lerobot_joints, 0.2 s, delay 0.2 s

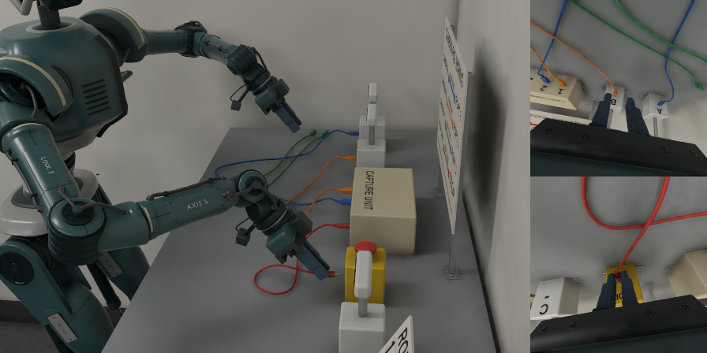R joints 56 46 -68 95 37 -62 51, 601 -243 904, 63 0 -78, -2 100 -1, 10. L joints 59 68 -66 125 47 -71 58, 487 279 984, 61 0 -79, 0 100 0, 26. Torso joints 427. Base. Camera 704 -1265 1587, -17 89 -43, 98 17 -5
{"right_j1.pos": 56.0, "right_j2.pos": 46.2, "right_j3.pos": -67.8, "right_j4.pos": 94.9, "right_j5.pos": 37.1, "right_j6.pos": -61.9, "right_j7.pos": 51.1, "right_grip.pos": 9, "left_j1.pos": 59.2, "left_j2.pos": 68.1, "left_j3.pos": -66.0, "left_j4.pos": 124.6, "left_j5.pos": 46.7, "left_j6.pos": -70.7, "left_j7.pos": 58.5, "left_grip.pos": 24, "t1.pos": 427.2, "forward.pos": 0.0, "left.pos": 0.0, "turn_left.pos": 0.0}

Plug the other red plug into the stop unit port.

{"right_j1.pos": 56.7, "right_j2.pos": 44.7, "right_j3.pos": -67.6, "right_j4.pos": 91.9, "right_j5.pos": 38.1, "right_j6.pos": -61.1, "right_j7.pos": 49.3, "right_grip.pos": 0, "left_j1.pos": 59.2, "left_j2.pos": 68.1, "left_j3.pos": -66.0, "left_j4.pos": 124.5, "left_j5.pos": 46.7, "left_j6.pos": -70.7, "left_j7.pos": 58.5, "left_grip.pos": 24, "t1.pos": 427.2, "forward.pos": 0.2, "left.pos": 0.0, "turn_left.pos": 0.0}
